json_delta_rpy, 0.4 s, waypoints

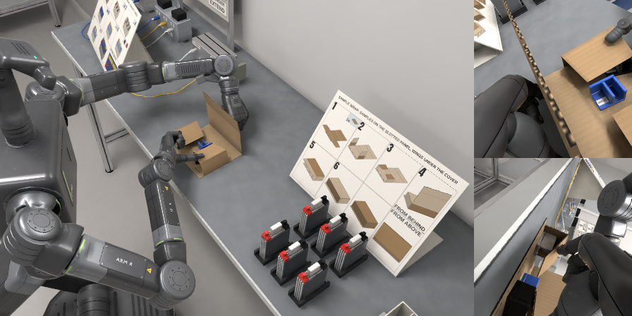R 407 168 46, 84 40 -36, -43 90 0, 69, tips 12 -8 122, 15 108 123, 6 44 74, -10 40 66, -22 39 59. L 535 229 17, -25 -4 -97, -33 94 4, 72, tips 15 12 123, 12 -105 123, 6 -43 74, -10 -40 66, -21 -40 59. Base. Camera 324 -851 1055, 15 67 -72, 97 -23 0

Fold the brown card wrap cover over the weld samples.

{"right": {"position": {"x": 1.5, "y": -1.3, "z": -10.5}, "rotation": {"roll": -1.4, "pitch": 0.5, "yaw": -0.3}, "grip": 0.73, "thumb": {"thumb_x": 9.8, "thumb_y": -0.8, "thumb_z": 0.2}, "index": {"index_x": 9.1, "index_y": 3.8, "index_z": -1.9}, "middle": {"middle_x": 0.0, "middle_y": 0.0, "middle_z": 0.1}, "ring": {"ring_x": 0.0, "ring_y": 0.0, "ring_z": 0.1}, "little": {"little_x": 0.2, "little_y": 0.1, "little_z": -0.2}}, "left": {"position": {"x": -7.6, "y": -3.8, "z": 15.7}, "rotation": {"roll": 0.0, "pitch": 0.0, "yaw": 0.2}, "grip": 0.76, "thumb": {"thumb_x": 0.0, "thumb_y": 0.1, "thumb_z": 0.0}, "index": {"index_x": 6.1, "index_y": -7.5, "index_z": -3.2}, "middle": {"middle_x": 0.0, "middle_y": 0.0, "middle_z": -0.4}, "ring": {"ring_x": 0.1, "ring_y": 0.0, "ring_z": -0.2}, "little": {"little_x": 0.2, "little_y": 0.0, "little_z": 0.0}}, "base": {"forward": -0.1, "left": 0.0, "turn_left": 0.0}}
